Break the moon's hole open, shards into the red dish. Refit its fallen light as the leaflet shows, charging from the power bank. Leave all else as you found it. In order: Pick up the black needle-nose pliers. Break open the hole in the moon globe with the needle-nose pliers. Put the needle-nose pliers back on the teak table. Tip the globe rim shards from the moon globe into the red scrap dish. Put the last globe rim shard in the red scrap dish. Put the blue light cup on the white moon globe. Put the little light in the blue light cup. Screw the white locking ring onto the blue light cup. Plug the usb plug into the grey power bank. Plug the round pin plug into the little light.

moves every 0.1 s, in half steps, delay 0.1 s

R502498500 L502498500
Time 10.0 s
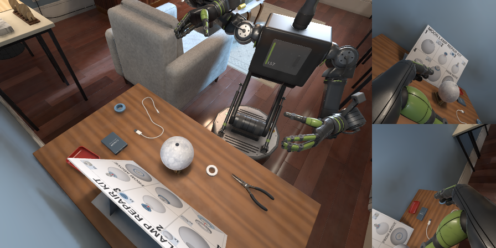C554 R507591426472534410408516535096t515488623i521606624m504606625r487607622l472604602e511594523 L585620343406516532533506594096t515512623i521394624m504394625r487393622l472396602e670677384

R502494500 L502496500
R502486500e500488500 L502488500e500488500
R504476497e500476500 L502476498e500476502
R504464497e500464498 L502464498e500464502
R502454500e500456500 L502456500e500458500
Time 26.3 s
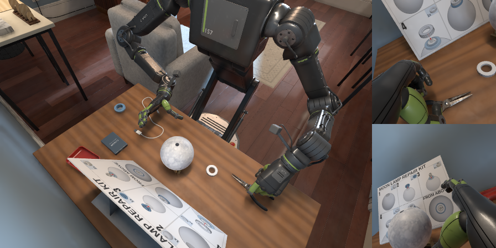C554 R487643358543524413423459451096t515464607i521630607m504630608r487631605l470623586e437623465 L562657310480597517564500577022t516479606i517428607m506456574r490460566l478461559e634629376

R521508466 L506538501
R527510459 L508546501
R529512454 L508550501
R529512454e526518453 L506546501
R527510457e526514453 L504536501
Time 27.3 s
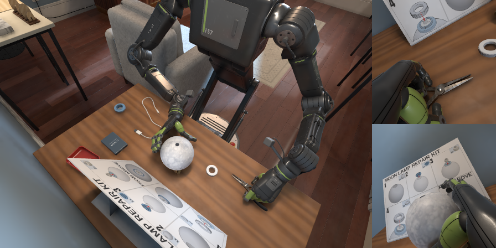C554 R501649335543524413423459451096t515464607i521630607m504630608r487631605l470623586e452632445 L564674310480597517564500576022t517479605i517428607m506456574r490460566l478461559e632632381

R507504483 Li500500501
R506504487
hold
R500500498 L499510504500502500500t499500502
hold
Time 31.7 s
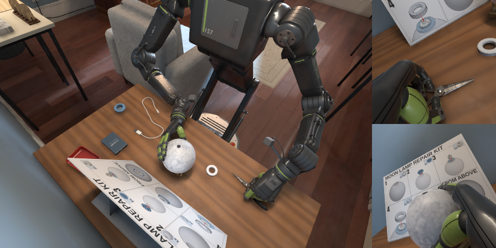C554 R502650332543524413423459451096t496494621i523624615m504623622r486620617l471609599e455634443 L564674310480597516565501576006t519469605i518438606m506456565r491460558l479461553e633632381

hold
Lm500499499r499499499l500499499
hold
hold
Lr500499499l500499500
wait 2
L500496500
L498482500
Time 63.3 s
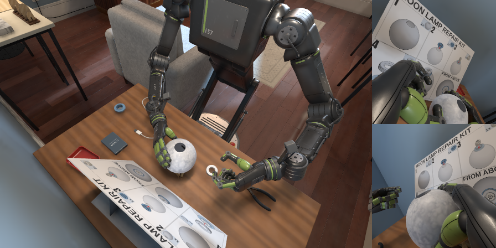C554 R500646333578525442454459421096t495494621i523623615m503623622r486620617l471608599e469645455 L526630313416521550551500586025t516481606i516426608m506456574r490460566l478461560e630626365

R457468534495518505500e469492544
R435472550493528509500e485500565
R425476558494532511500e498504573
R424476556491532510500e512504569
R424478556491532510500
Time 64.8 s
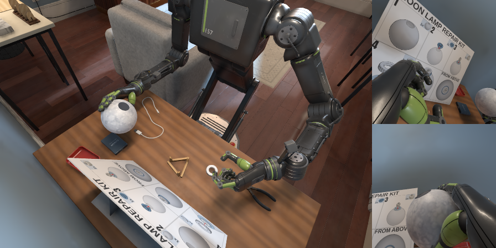C554 R448631358507525403443421476096t495494621i523623615m503623622r486620617l471608599e498651472 L526630313416521550551500586025t516481606i516426608m506456574r490460566l478461560e630626365

R456492491495516531500e524500441
R458494489495516531500e511498445
R459494485495518531500e503496447
R460494482495516531500e494494450
R460494480498516533500e484494452
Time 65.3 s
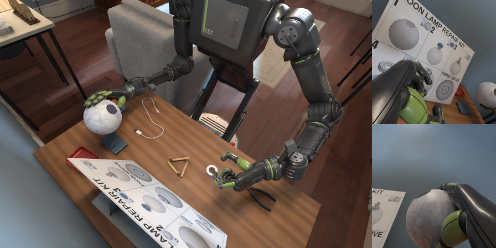C554 R435630354485519403466407487096t495494621i523623615m503623622r486620617l471608599e501650457 L526630313416521550551500586025t516481606i516426608m506456574r490460566l478461560e630626365

R460494478499514533500e473494460
R461494476502512534500e462494468
R461494474504512534500e454492471
R462496470506512534500e454490471
R462498468506512535500e452488468
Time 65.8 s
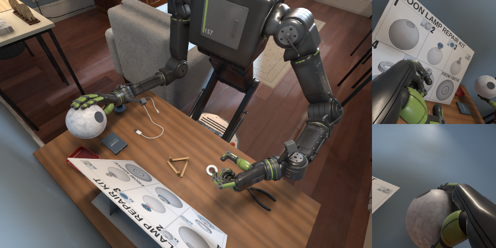C554 R424628346468513406495401488096t495494621i523623615m503623622r486619617l471608599e491648448 L526630313416521550551500586025t516481606i516426608m506456574r490460566l478461560e630626365

R464498468506512535500e452484468
R464496468506510534500e450482468
R464496468504510534500e450478466
R464498468504512534500e453476463
R467496471505510530500e461474462
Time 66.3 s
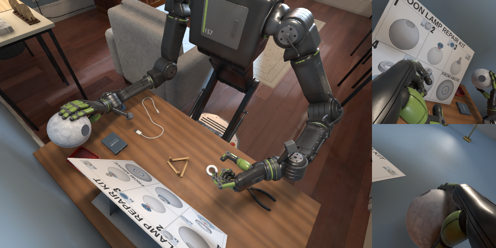C554 R414628337456504410525405483096t495494621i523623615m503623622r486619617l471608599e478643438 L526630313416521550551500586025t516481606i516426608m506456574r490460566l478461560e630626365

R476496480504508522500e473478470
R486496488502504514500e481486481
R493496495501502506500
hold
hold
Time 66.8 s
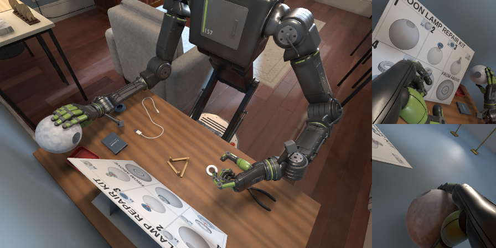C554 R410627333452500412535409480096t495494621i523623615m503623622r486619617l471608599e474639434 L526630313416521550551500586025t516481606i516426608m506456574r490460566l478461560e630626365

hold
hold
hold
R501498504
R501498506
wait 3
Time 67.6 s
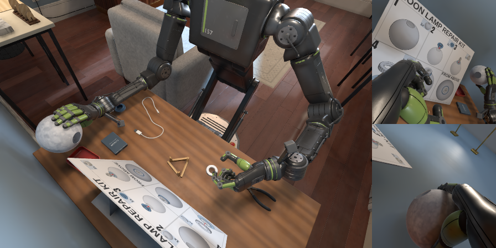C554 R410627334452500412535408480096t495494621i523623615m503623622r486619617l471608599e474640434 L526630313416521550551500586025t516481606i516426608m506456574r490460566l478461560e630626365

R498498502501500506500
R498496502502500512500
R496496503504500522500
R497496505507498529500
R495496505510498535500
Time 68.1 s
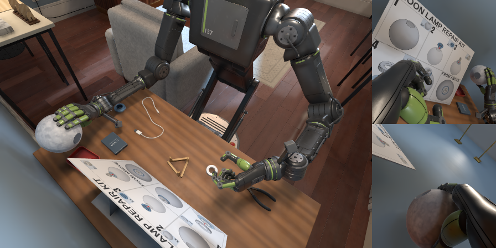C554 R410627334452496412549416478096t495494621i523623615m503623622r486619617l471608599e470638435 L526630313416521550551500586025t516481606i516426608m506456574r490460566l478461560e630626365

R494500503510500537500
R494502503508500537500
R494504503508500535500
R495506505508500535500
R495506505510500537500
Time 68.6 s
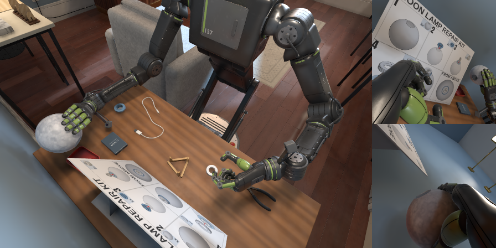C554 R409628334455487412574439471096t495494621i523623615m503623622r486619617l471608599e463635436 L526630313416521550551500586025t516481606i516426608m506456574r490460566l478461560e630626365

R495504505510498537500
R494504503508498537500
R494504503508500537500
R494504503510500535500
R495506505510500537500
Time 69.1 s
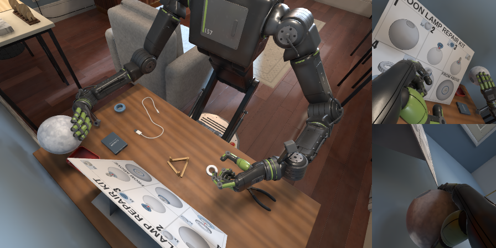C554 R407630334461481410590470467096t495494621i523623615m503623622r486619617l471608599e456632437 L526630313416521550551500586025t516481606i516426608m506456574r490460566l478461560e630626365

R495508505508500537500
R494512503508500537500
R496514503510500535500
R496516503510500535500
R496518503508498537500
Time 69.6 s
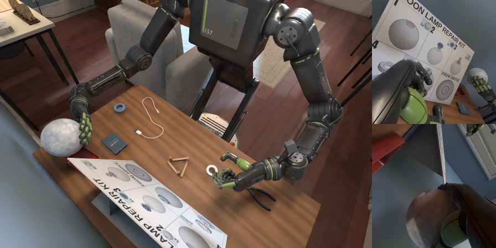C554 R406634335468476408594505466096t495494621i523623615m503623622r486620617l471608599e451629439 L526630313416521550551500586025t516481606i516426608m506456574r490460566l478461560e630626365

R495520505508498537500
R495524505510500537500
R498528502510500535500
R496526503510500535500
R496528503510500535500
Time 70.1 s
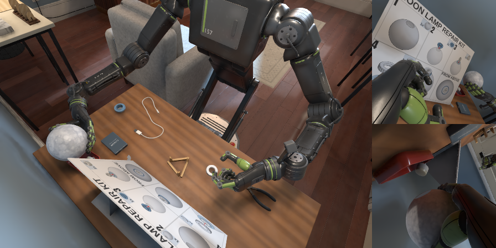C554 R406641335477475406586540468096t495494621i523623615m503623622r486620617l471608599e448627440 L526630313416521550551500586025t516481606i516426608m506456574r490460566l478461560e630626365

R498526502508500533500
R500520502506500523500
R501512504505500515500
hold
hold
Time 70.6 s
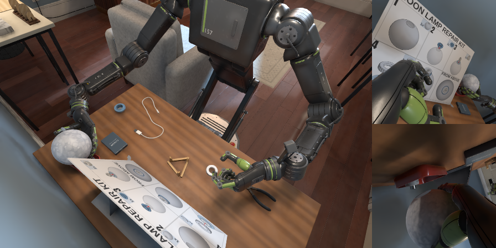C554 R406646335482475405576557471096t495494621i523623615m503623622r486620617l471608599e448627441 L526630313416521550551500586025t516481606i516426608m506456574r490460566l478461560e630626365

hold
R500484502
R500466502e503504504
R500446502
R500436502
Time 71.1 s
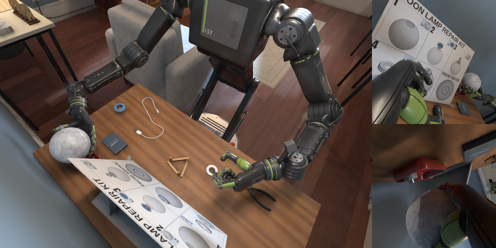C554 R406640335482475405577557471096t495494621i523623615m503623622r486620617l471608599e448628442 L526630313416521550551500586025t516481606i516426608m506456574r490460566l478461560e630626365

R498442502498500500500
R500458502
R500476502
hold
hold
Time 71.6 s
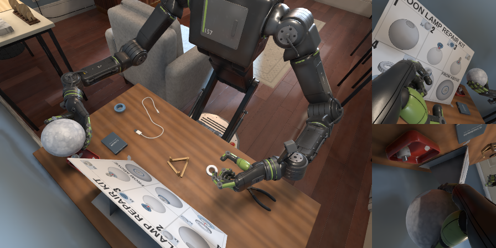C554 R405631335482475405576557471096t495494621i523623615m503623622r486620617l471608599e446627444 L526630313416521550551500586025t516481606i516426608m506456574r490460566l478461560e630626365

hold
R502496502497500494500
R502494502496500489500
R502492502494500479500
R502488502493500471500
R502486502492500467500
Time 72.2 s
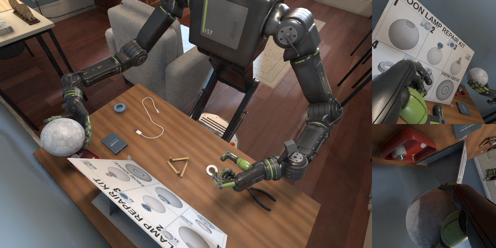C554 R406630335479474406583547469096t495494621i523623615m503623622r486620617l471608599e447628443 L526630313416521550551500586025t516481606i516426608m506456574r490460566l478461560e630626365

R504486501490500465500
R506486501490500465500
R507488503492500463500
R507486505492500463500
R509488507490500463500
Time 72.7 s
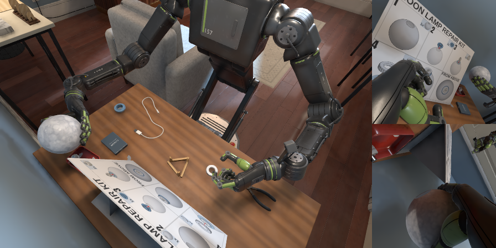C554 R406627335471476408593514467096t495494621i523623615m503623622r486620617l471608599e450630441 L526630313416521550551500586025t516481606i516426608m506456574r490460566l478461560e630626365

R512490508490500465500
R514492510492498465500
R514492512492498463500
R514492512490498463500
R516494511490498463500
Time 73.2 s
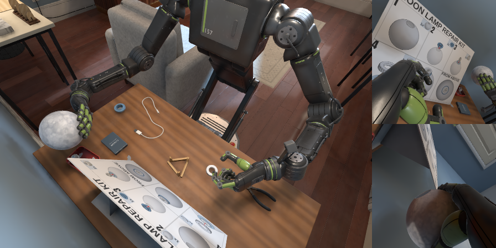C554 R409626337464480409593480468096t495494621i523623615m503623622r486619617l471608599e456634442 L526630313416521550551500586025t516481606i516426608m506456574r490460566l478461560e630626365

R516494513492498465500
R519494515492498465500e523520516
R521494515490498463500e518518523
R521496515490498463500e519518525
R519496517492498465500e519516525
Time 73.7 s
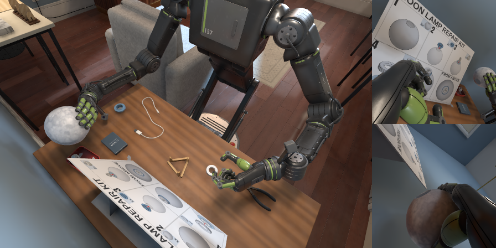C554 R414625340460486409580447473096t495494621i523623615m503623622r486619617l471608599e462639447 L526630313416521550551500586025t516481606i516426608m506456574r490460566l478461560e630626365

R521496519494496465500e517516528
R523496518496494464500
R523498518496492464500
R523498518496492464500
R524498520498490464500
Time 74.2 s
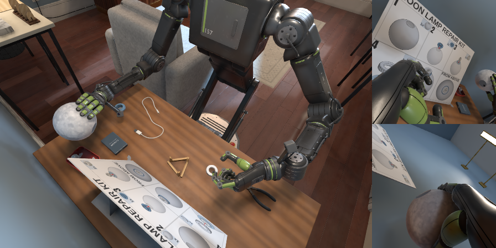C554 R420625344462496408559422479096t495494621i523623615m503623622r486619617l471608599e467644454 L526630313416521550551500586025t516481606i516426608m506456574r490460566l478461560e630626365

R526500522498490464500
R526500522496492466500
R528500522496492464500
R526500522498490464500
R526500522498490464500
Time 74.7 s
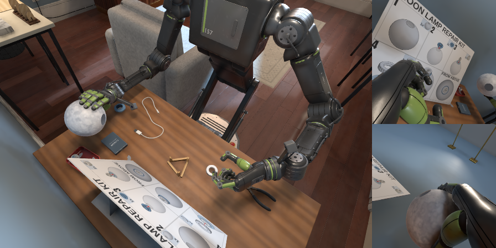C554 R428626349470506405531406485096t495494621i523623615m503623622r486619617l471608599e474647462 L526630313416521550551500586025t516481606i516426608m506456574r490460566l478461560e630626365

R526502522498492464500
R528502522498492464500
R528500520498490466500
R531502517498490464500
R535502514498492464500
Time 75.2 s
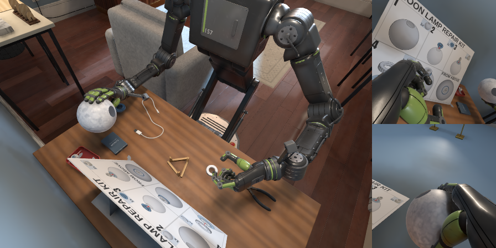C554 R435627354482513402499401487096t495494621i523623615m503623622r486619617l471608599e480649470 L526630313416521550551500586025t516481606i516426608m506456574r490460566l478461560e630626365

R540504509498492466500
R543502505502488465500
R547502500506486466500
R550504497509486468500
R556506493511486468500
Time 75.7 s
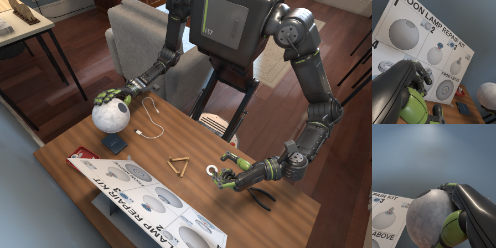C554 R448628355498519402469407482096t495494621i523623615m503623622r486620617l471608599e484649476 L526630313416521550551500586025t516481606i516426608m506456574r490460566l478461560e630626365

R559504490509486468500
R561504488508486466500
R561504488508486466500
R560504486509486468500
R562506485511484468500
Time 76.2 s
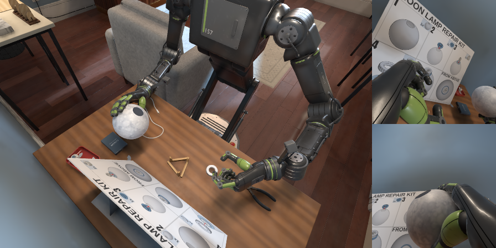C554 R465630352518526405445423469096t495494621i523623615m503623622r486620617l471608599e486649477 L526630313416521550551500586025t516481606i516426608m506456574r490460566l478461560e630626365

R560504486509484468500
R562506481508486466500
R563508475509488468500
R566508468510492474500
R567508462509496480500e544506462
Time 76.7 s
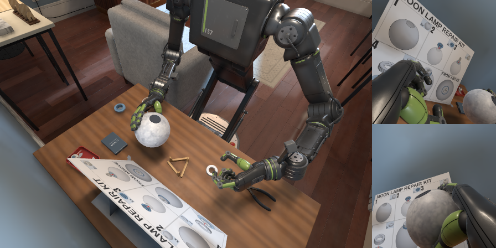C554 R483633346537525411430445455096t495494621i523623615m503623622r486620617l471608599e490650472 L526630313416521550551500586025t516481606i516426608m506456574r490460566l478461560e630626365

R568508456507498485500
R567510452506500485500
R558514458506500487500e556498458
R547522468507500491500e537496469
R526532483503500495500e522498486
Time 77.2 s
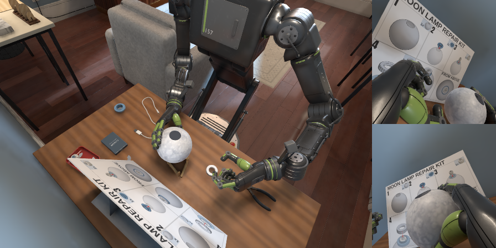C554 R500637334542526413423459451096t495494621i523623615m503623622r486620617l471608599e504650461 L526630313416521550551500586025t516481606i516426608m506456574r490460566l478461560e630626365

R510542496e516498497
R498542502e511498502
R498534502e510498500
R498524502e508500501
R498518502e508500499
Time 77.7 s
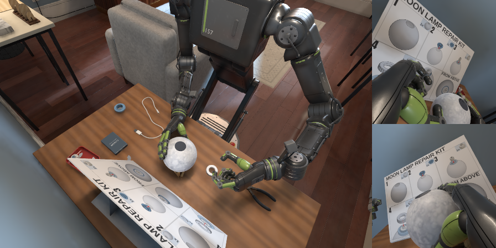C554 R503647332543526413423461450096t495494621i523623615m503623622r486620617l471608599e507650461 L526630313416521550551500586025t516481606i516426608m506456574r490460566l478461560e630626365

R500514502e508500499
R500510502e508498499
R498506502e504498499
R498506502e502500500
Re502500500
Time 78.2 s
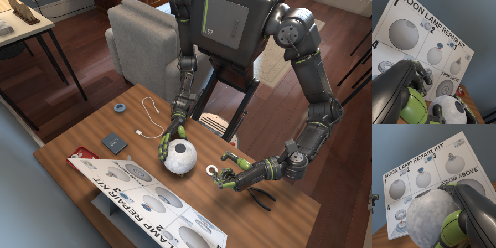C554 R503649332543525413423460450096t496494621i524623615m504623622r486620617l471608599e508650461 L526630313416521550551500586025t516481606i516426608m506456574r490460566l478461560e630626365

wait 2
Rt499513502i498496502m500494502r501496502
Rt500504501i499499501m500498501r500499501
Rt500499499i500501499m500501499r500501499l500501499
Rt500497498i500503498m500503498r500502498l500503498
Rt500496498i499503497m500503497l500505496
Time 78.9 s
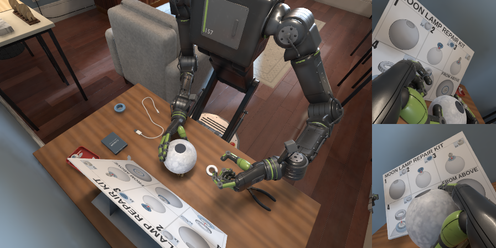C554 R502649332542525413423460451096t497493621i525626614m504624621r486620617l471609599e508650461 L526630313416521550551500586025t516481606i516426608m506456574r490460566l478461560e630626365

Rt509483492i498509489m500511487r500513488l499513488
Rt513474484i497508489m500509487r501509490
Rt512479488i497504492m500504490r501506493l499508492
Rt509487492i499499499m500499497r501502496l499504495
Rt510490494i499497503m500498500r500501498
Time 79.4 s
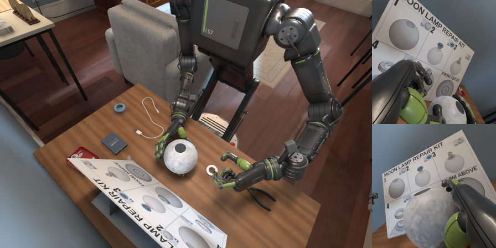C554 R503650332543526413423460450096t506469611i521633604m504633608r487631606l470623586e508650461 L526630313416521550551500586025t516481606i516426608m506456574r490460566l478461560e630626365

R495494509t506497498i500497503m500498501
R489490520
R483482533m500499500
R478474540
R476462551
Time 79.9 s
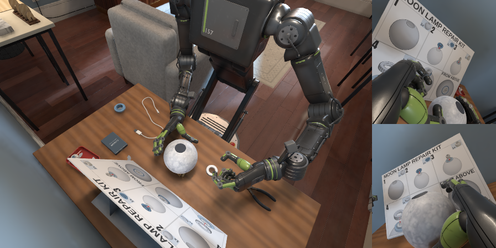C554 R500648337542526413423460450096t515464607i521630607m504630608r487631604l470623585e504650467 L526630313416521550551500586025t516481606i516426608m506456574r490460566l478461560e630626365

R472448560e457500554
R472436560e448498553
R473432555e449494543
R479442542e459494531
R486458527e472496517
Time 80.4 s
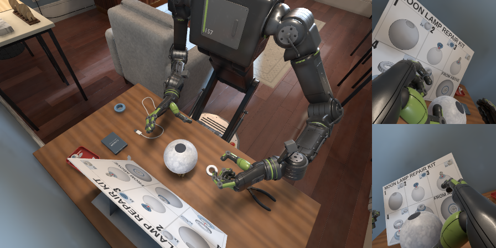C554 R493633352543526413423461450096t515464607i521630607m504630608r487631604l470623585e492650480 L526630313416521550551500586025t516481606i516426608m506456574r490460566l478461560e630626365

R494476513r500499500e485498507
R497490505e496500501
hold
hold
R498500502500502498500
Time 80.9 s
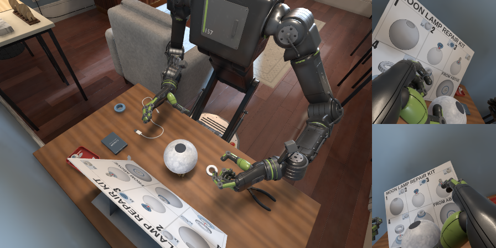C554 R492629354543526413423461450096t515464607i521630607m504630608r487630604l470623585e490649481 L526630313416521550551500586025t516481606i516426608m506456574r490460566l478461560e630626365

hold
R500498500500500500500i500499501
Rt500503503i498495505m500487506r500495503
Rt502510509i496490510m500449505r500464511l501487512
Rt500517513i495483513m501423483r501424495l505448519
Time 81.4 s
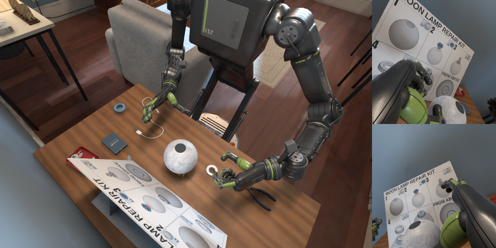C554 R492629354542526413422461450096t515465608i520627610m504622612r487627606l470623586e491650480 L526630313416521550551500586025t516481606i516426608m506456574r490460566l478461560e630626365

Rt500519512i496485510m502433462r502422466l508422495
Ri498485507r502451456l507434463
Rt501508504m501491483l503469458
Rm501498494l502494478
Rm500499496
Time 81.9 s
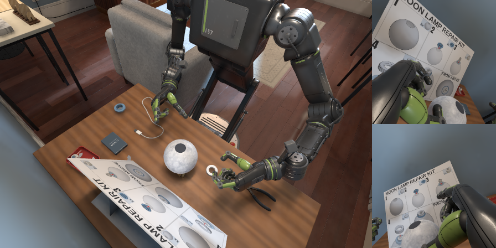C554 R492629354542526413422461450074t515486623i515606623m506545578r489540571l478539565e491650480 L526630313416521550551500586025t516481606i516426608m506456574r490460566l478461560e630626365

R496500503t499506502i499490502m500499497r501500496l501501496e492498501
R490500502504502499500t499512501i500481497e486498500
R482502501508504501500t499512501i500483496
R465504500517508503500t500511499i500486486r500500499l500500499
R449508501527512503500t500509495i501488486
